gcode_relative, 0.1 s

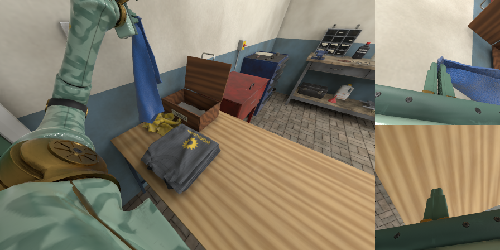R 358 -274 975, 26 2 -96, 96 -1 26, 0. L 431 588 1395, 78 62 -9, 8 -25 -96, 4. Base. Head 42 40. Camera 127 57 1391, 57 51 -64, 67 -74 0

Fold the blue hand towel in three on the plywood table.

T1 G91 G1 X2.3 Y2.1 Z0.9 A0.7 B0.0 C-0.3 S0.0
T2 G91 G1 X6.9 Y-6.3 Z1.1 A-0.3 B-0.2 C-1.0 S2.6
